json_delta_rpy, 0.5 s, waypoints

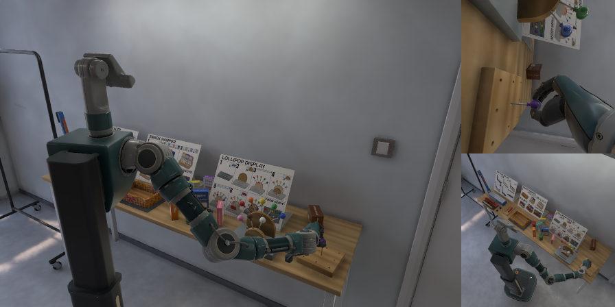R 316 -747 92, 41 -67 -62, 90 41 16, 18, tips 15 30 124, 23 62 125, 7 63 125, -10 40 62, -21 40 55. Base. Camera -787 -573 884, 92 17 -36, 18 -98 1

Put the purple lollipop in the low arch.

{"arm": {"position": {"x": 1.2, "y": 18.1, "z": 34.3}, "rotation": {"roll": 4.1, "pitch": -1.8, "yaw": 0.2}, "grip": 0.03, "thumb": {"thumb_x": 1.2, "thumb_y": 9.3, "thumb_z": -2.7}, "index": {"index_x": -1.0, "index_y": -4.7, "index_z": -1.1}, "middle": {"middle_x": -0.3, "middle_y": -7.7, "middle_z": -2.9}, "ring": {"ring_x": 0.1, "ring_y": 0.9, "ring_z": -4.9}, "little": {"little_x": -0.4, "little_y": 1.0, "little_z": -3.8}}, "base": {"forward": 0.2, "left": 0.2, "turn_left": 0.0}}
